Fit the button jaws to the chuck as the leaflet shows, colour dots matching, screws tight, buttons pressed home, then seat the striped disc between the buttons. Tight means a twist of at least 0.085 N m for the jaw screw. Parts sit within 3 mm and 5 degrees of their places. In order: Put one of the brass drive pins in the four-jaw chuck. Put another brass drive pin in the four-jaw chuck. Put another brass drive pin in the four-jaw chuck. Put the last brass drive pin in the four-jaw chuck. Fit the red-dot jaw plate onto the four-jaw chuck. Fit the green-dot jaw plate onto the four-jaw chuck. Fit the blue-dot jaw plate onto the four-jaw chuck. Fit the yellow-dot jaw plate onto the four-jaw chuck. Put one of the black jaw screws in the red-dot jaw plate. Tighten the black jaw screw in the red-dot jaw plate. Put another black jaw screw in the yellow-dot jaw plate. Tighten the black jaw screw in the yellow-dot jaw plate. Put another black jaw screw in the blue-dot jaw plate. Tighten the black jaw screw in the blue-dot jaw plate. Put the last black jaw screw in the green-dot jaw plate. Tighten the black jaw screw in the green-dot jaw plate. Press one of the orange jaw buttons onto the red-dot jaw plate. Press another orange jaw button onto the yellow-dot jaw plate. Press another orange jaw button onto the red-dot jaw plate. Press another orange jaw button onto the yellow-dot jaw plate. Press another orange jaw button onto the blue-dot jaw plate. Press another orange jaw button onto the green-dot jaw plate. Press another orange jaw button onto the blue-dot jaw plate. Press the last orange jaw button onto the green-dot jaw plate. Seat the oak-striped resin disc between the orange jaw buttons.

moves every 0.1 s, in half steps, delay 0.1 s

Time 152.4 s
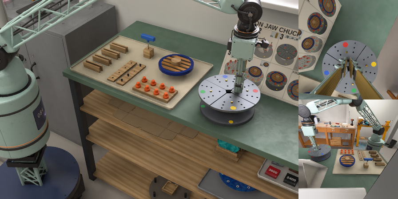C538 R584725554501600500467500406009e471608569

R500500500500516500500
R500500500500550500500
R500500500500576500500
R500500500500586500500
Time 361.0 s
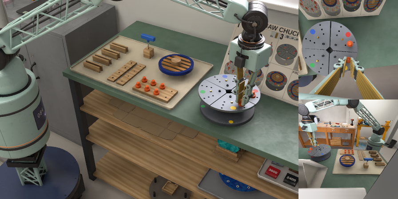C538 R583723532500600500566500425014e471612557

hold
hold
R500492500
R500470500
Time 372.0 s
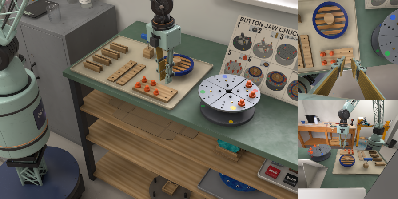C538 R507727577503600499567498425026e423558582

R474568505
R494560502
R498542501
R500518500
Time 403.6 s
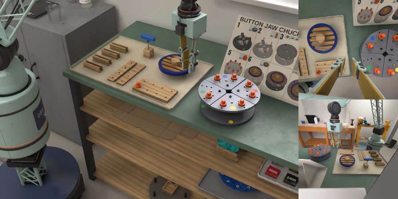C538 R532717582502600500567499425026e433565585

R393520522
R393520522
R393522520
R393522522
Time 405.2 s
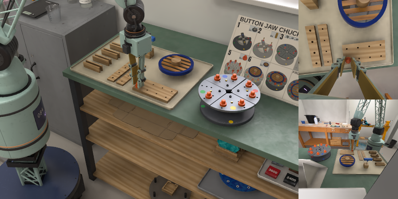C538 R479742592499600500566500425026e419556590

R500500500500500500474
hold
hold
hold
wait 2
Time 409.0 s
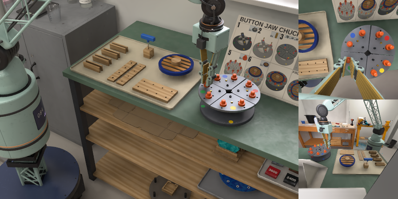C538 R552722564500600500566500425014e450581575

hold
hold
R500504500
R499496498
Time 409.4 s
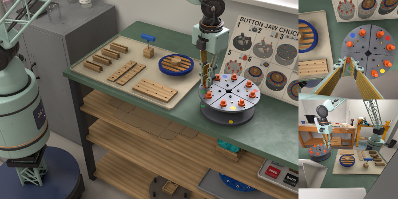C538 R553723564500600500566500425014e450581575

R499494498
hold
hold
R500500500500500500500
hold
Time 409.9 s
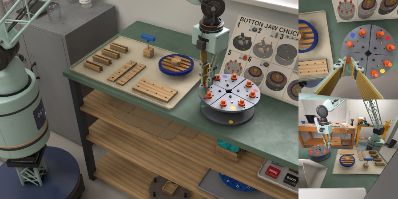C538 R553723564500600500566500425014e450581575

hold
hold
R500500500500500500540
R500500500500500500540
R500500500500500500540
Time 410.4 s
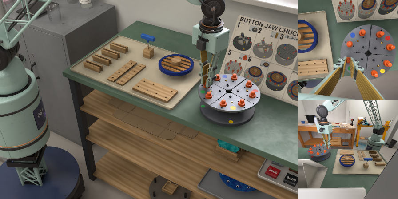C538 R553723564500600500566500425014e450581575

R500500500500500500540
hold
hold
hold
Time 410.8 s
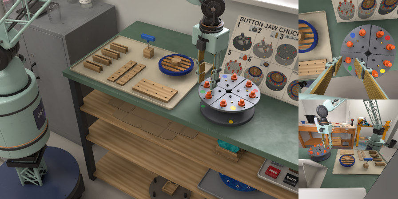C538 R553723564500600500566500425060e450581575

hold
R500492500
R500470500498498501500
R498448507
R491440522
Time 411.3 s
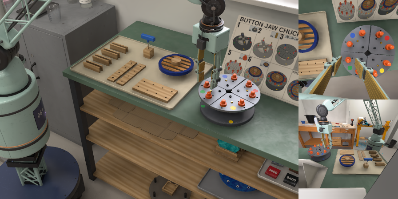C538 R553721563500600500566500425060e449580575

R481452543
R469480570
R460502592500500500500
R453514603
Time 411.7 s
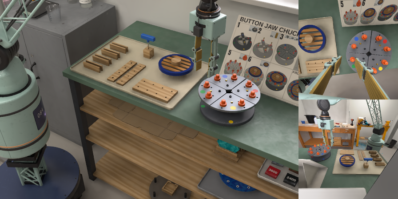C538 R549712572500600500567500425059e443574580

R452512605
R452512607
R452514607
R452514605
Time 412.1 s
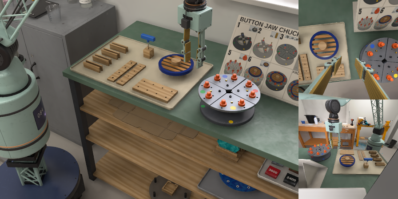C538 R539715593501600499566498425059e437569591

R452516605
R454518605
R458522593
R469538570
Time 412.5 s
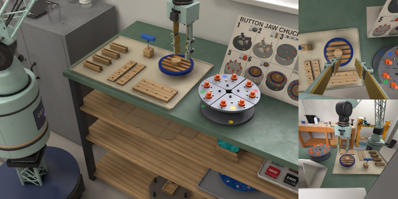C538 R529718614501600498567498425059e432565602

R480548545
R493546522
R496530508
R500514500
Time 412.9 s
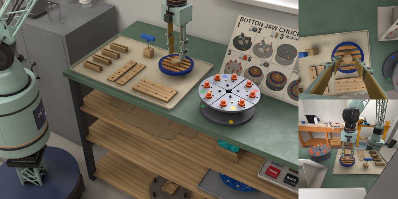C538 R524726625500600498567499425059e434567608

hold
R499500498
hold
hold
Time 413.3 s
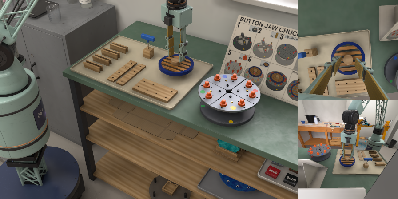C538 R524728625500600500567500425060e435568608

R501514502
R501526502
R501532502
R500522500
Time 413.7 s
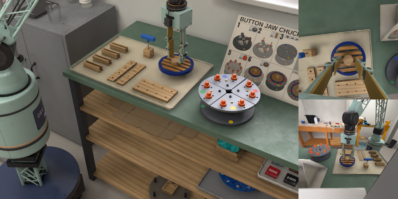C538 R524731625500600500567500425059e436569608

R500512500
hold
hold
hold
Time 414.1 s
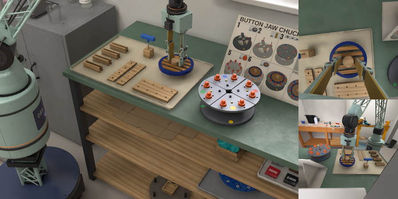C538 R524734625500600500567500425060e438571608

R500500500500500500460
R500500500500500500460
R500500500500500500460
R500500500500500500460
R500500500500500500490
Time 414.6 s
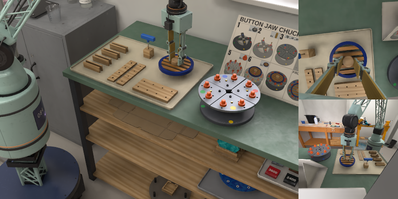C538 R524734625500600500567500425045e438570608

R500500500500500500490
R500490500500500500490
R500470500
R506444492
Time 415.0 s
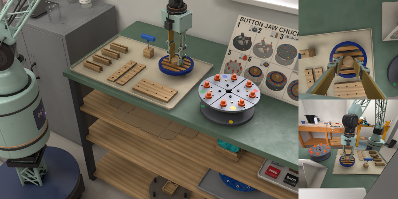C538 R524733625500600500567500425044e437570608

R516422478500502500500
R531420455500504500500
R547436433500506500500
R560458416500506500500
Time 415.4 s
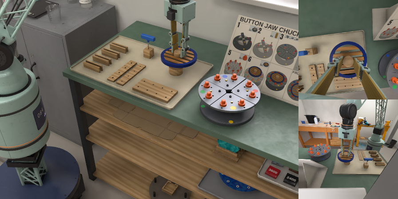C538 R528718619500600500565499424044e433566605

R564472408500508500500
R564478408499508498500
R563480406497508499500
R565480408497508497500
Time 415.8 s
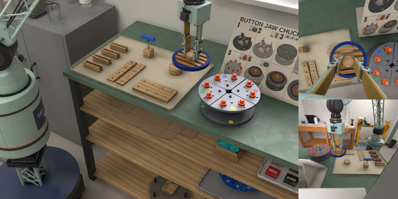C538 R541713601499600501561501421044e438570595

R565482408497508497500
R564480408499508496500
R563480406499508496500
R563480406497508497500
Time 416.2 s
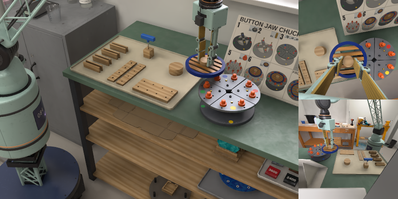C538 R554709582499600501557501418044e446576586

R564480408497506497500
R562484411497506497500
R560488416499506498500
R548504431499506496500
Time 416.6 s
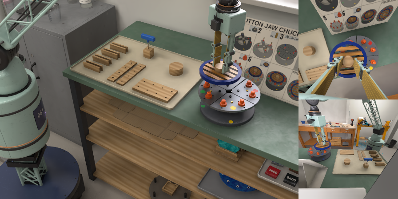C538 R567705564499600501553501415044e455586576

R536526450497504497500
R520540472497504497500
R511538488
R501526497
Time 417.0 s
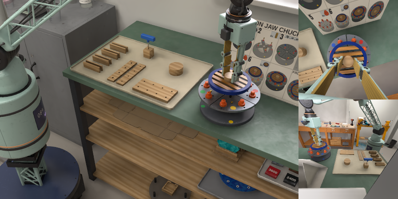C538 R574710554499600500550501413044e461595570

hold
hold
hold
hold
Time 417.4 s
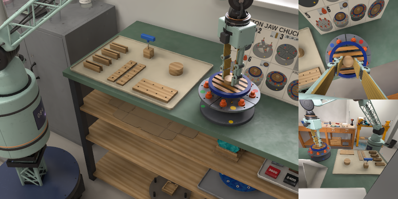C538 R574713554500600500550500413044e462595570

R500502500
R500506500
R500510500
R500510500
R500508500
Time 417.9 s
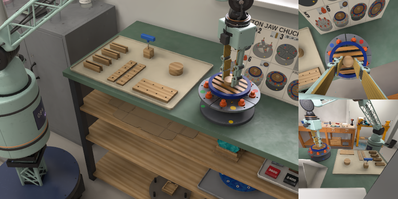C538 R574714554500600500550500413044e462596570

R500510500
R500510500
R500510500
R500510500
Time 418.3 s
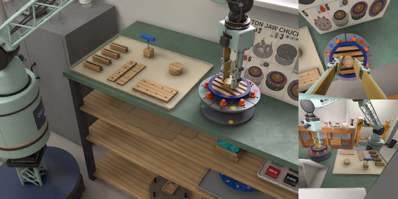C538 R574717555500600500550500413044e463596570

R500510500
R500506500
hold
hold
R500498500
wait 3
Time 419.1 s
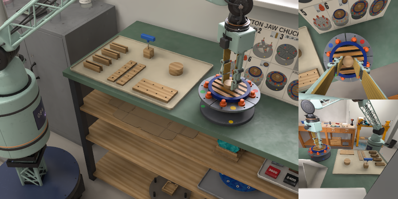C538 R574718554500600500550500413044e463597570

R500500500500500500535
hold
hold
hold
hold
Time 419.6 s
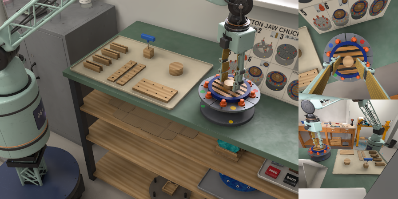C538 R574718555500600500550500413073e463597570

hold
R500498500
R500486500
R497470499
R494446500
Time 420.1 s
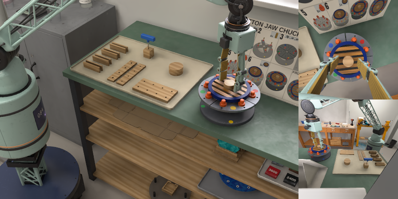C538 R574717555500600500550500413080e463597570

R487430500
R472422503
R458430506
R454444507
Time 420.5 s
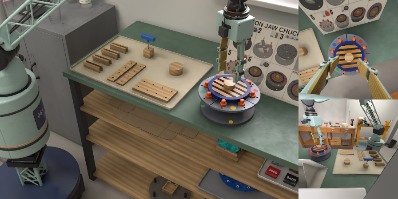C538 R572704555500600500550499413080e458590571

R460458507
R470472504
R478480503
hold
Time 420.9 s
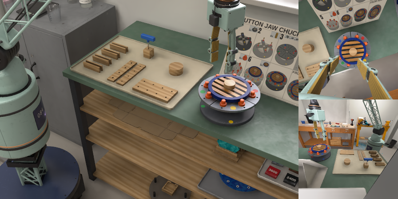C538 R563695556501600500550499413080e449580572

hold
hold
hold
hold
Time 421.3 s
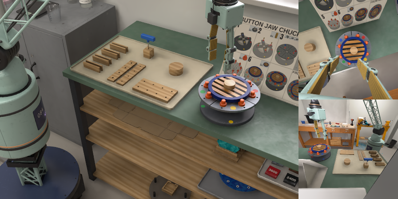C538 R562694556500600500550500413080e448580572

hold
hold
hold
hold
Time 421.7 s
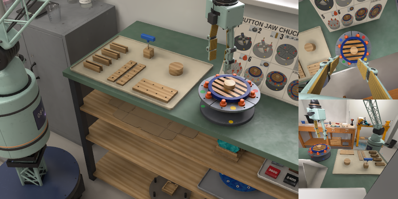C538 R562694556500600500550500413080e449580572

hold
hold
hold
hold
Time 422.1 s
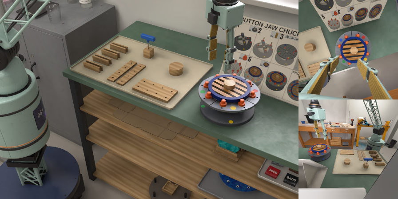C538 R562694556500600500550500413080e449580572

done
